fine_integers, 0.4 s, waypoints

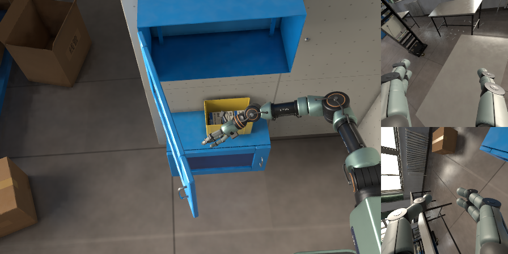R 566 -560 888, 80 24 -55, -46 -35 -82, 48, tips 0 -33 146, 12 32 147, -12 32 147. L 431 606 1316, 56 58 -59, 45 -81 -37, 126, tips 0 75 145, 12 -74 147, -12 -74 147. Camera 605 206 2386, 2 -49 -87, -100 5 -5
56623,-55991,88811,-19572,11698,-8278,4793,0,-3331,14558,1152,3172,14664,-1151,3173,14664,43144,60585,131618,-23750,-3861,-9802,12610,0,7515,14544,1151,-7409,14653,-1152,-7409,14653

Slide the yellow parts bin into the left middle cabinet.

53248,-60468,80871,-15679,15672,-8899,4826,0,-3310,14557,1151,3202,14666,-1151,3202,14666,43134,60569,131626,-23744,-3867,-9811,12610,0,7516,14543,1152,-7410,14652,-1151,-7410,14652
